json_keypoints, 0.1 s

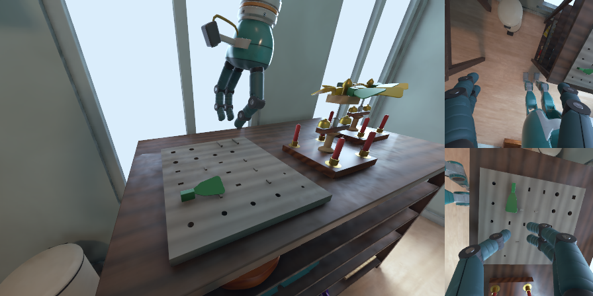R 412 -239 186, 15 14 -98, 99 -4 15, 26, tips 0 -22 145, 12 21 147, -12 21 146. L 472 243 359, 0 0 -100, 0 -100 0, 126, tips 0 75 145, 12 -74 147, -12 -74 147. Base. Head -35 25. Camera 183 -53 255, 74 -52 -42, -57 -82 0
{"right": {"points": [393.6, -255.5, 303.8, 389.6, -237.6, 183.0, 434.6, -239.6, 189.9], "thumb": [0.0, -22.0, 145.1], "index": [11.5, 20.8, 146.8], "middle": [-11.5, 20.5, 146.3]}, "left": {"points": [472.5, 243.6, 478.5, 472.3, 170.4, 358.6, 472.2, 316.5, 358.4], "thumb": [0.0, 75.1, 145.4], "index": [11.5, -74.0, 146.6], "middle": [-11.5, -74.0, 146.6]}, "base": [0.0, 0.0, 0.000], "head": [-0.611, 0.437]}

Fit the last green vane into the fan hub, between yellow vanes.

{"right": {"points": [394.4, -208.1, 279.6, 393.2, -185.2, 159.7, 437.5, -191.9, 166.5], "thumb": [0.0, -21.3, 145.0], "index": [11.5, 20.9, 146.8], "middle": [-11.5, 19.8, 146.2]}, "left": {"points": [472.6, 243.9, 478.2, 472.4, 170.5, 358.3, 472.2, 316.6, 358.0]}, "base": [0.1, 0.1, 0.000], "head": [-0.609, 0.437]}
